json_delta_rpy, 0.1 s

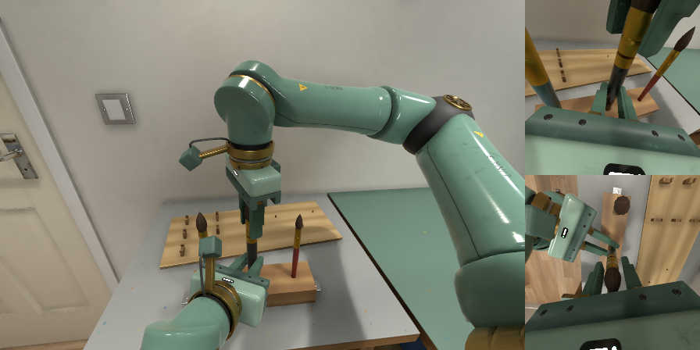R 452 -223 1008, 2 1 -100, 98 -20 2, 32. L 450 -222 917, 51 -78 -36, -84 -54 0, 19. Base. Head -38 27. Camera 205 -56 1257, 70 -55 -46, -61 -79 0

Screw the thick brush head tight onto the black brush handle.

{"right": {"position": {"x": -0.1, "y": 0.2, "z": -0.3}, "rotation": {"roll": -0.3, "pitch": 0.0, "yaw": 12.9}}, "left": {"grip": 0.00}}
